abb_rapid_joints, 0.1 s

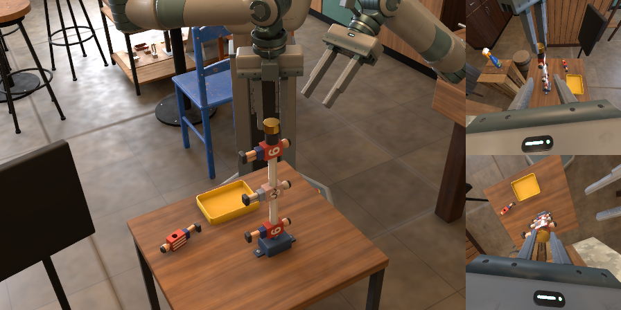R joints 96 12 -84 75 -87 99 -113, 677 -16 378, 0 0 -100, 6 100 0, 35. L joints 50 38 -33 131 -116 83 17, 587 95 381, 48 -60 -64, -78 -62 0, 54. Torso joints 765. Base. Camera 1607 -67 978, -81 -3 -59, 1 100 -6
T_ROB_R: MoveAbsJ [95.7,12.5,-83.5,75.2,-86.6,98.6,-113.1], vmax, fine, tool0;
T_ROB_R: g_MoveTo 35.4;
T_ROB_L: MoveAbsJ [49.6,37.6,-33.2,130.5,-116.0,83.1,16.8], vmax, fine, tool0;
T_ROB_L: g_MoveTo 54.1;
Set_torso [765.5];
Set_base [0.0,0.0,0.0];

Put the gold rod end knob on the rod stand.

T_ROB_R: MoveAbsJ [95.6,12.3,-83.0,75.5,-87.3,99.2,-148.2], vmax, fine, tool0;
T_ROB_R: g_MoveTo 25.1;
T_ROB_L: g_MoveTo 53.5;
Set_base [0.0,-0.2,0.0];
